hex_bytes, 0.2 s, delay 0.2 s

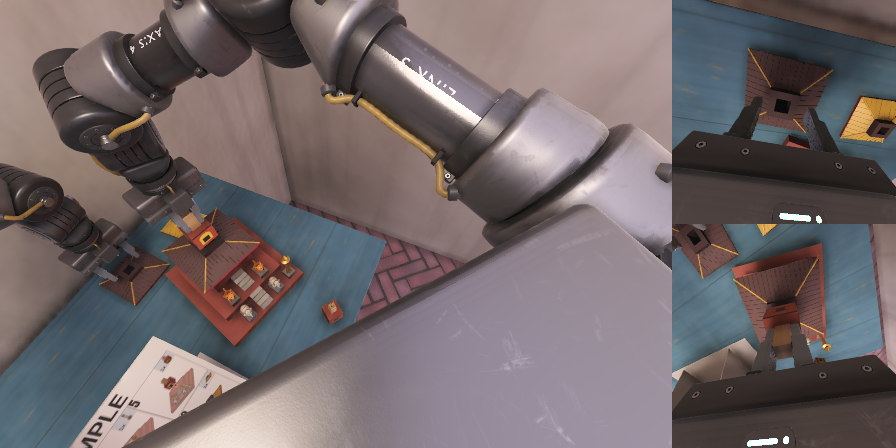R -280 484 307, 0 100 0, 63 0 78, 20. L -515 659 294, 0 100 0, 44 0 90, 58. Base. Camera 717, 0 85 53, 100 0 0

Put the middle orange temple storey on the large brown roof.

806806873800800800E97800800800800800800799800800800
